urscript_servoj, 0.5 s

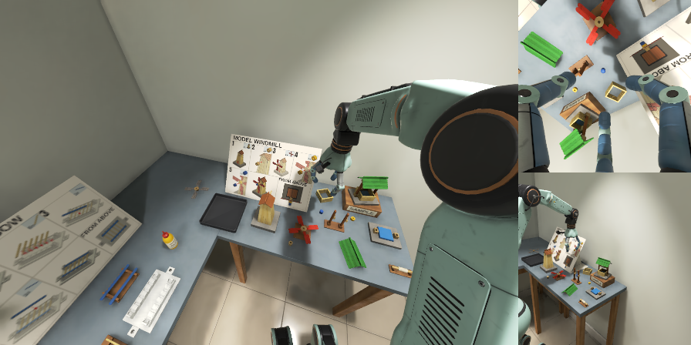R joints 8 15 93 1 63 -14, 475 -63 240, -1 0 -100, 99 11 -1, 68, tips 0 -49 146, 33 19 147, -33 19 147. Torso joints 230. Base. Camera 57 206 702, 72 -3 -69, -5 -100 0
servoj([0.1316, 0.2666, 1.6151, 0.0220, 1.1016, -0.2524])
rq_move(133)
set_thumb([0.000, -0.049, 0.146])
set_index([0.033, 0.019, 0.147])
set_middle([-0.033, 0.019, 0.147])
set_torso([0.230])
set_base([0.000, 0.000, 0.0000])

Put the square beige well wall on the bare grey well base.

servoj([0.1766, 0.3376, 1.6049, 0.0390, 1.0459, 0.4108])
rq_move(189)
set_thumb([0.000, -0.026, 0.147])
set_index([0.022, 0.012, 0.147])
set_middle([-0.022, 0.012, 0.147])
